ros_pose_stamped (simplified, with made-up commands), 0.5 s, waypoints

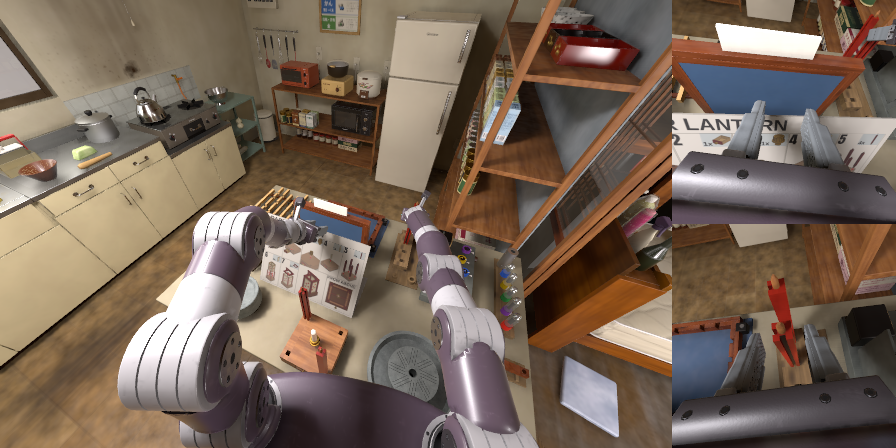R 802 -171 968, 74 -14 -65, -19 -98 0, 46. L 594 181 1052, 75 -31 -59, -38 -93 0, 42. Base. Camera 24 15 1667, 69 13 -71, 18 -98 0
right_pose: {position: {x: 0.8023, y: -0.1713, z: 0.9678}, orientation: {x: 0.905, y: -0.087, z: 0.414, w: 0.039}}
right_gripper: {position: 0.0456}
left_pose: {position: {x: 0.5942, y: 0.1806, z: 1.0519}, orientation: {x: 0.875, y: -0.171, z: 0.444, w: 0.089}}
left_gripper: {position: 0.0419}
base: {forward: 0.0000, left: 0.0000, turn_left: 0.000}

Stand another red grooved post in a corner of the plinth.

right_pose: {position: {x: 0.8066, y: -0.1734, z: 0.9676}, orientation: {x: 0.903, y: -0.087, z: 0.419, w: 0.040}}
right_gripper: {position: 0.0000}
left_pose: {position: {x: 0.5944, y: 0.1806, z: 1.0518}, orientation: {x: 0.875, y: -0.171, z: 0.444, w: 0.089}}
base: {forward: -0.0002, left: 0.0000, turn_left: 0.000}
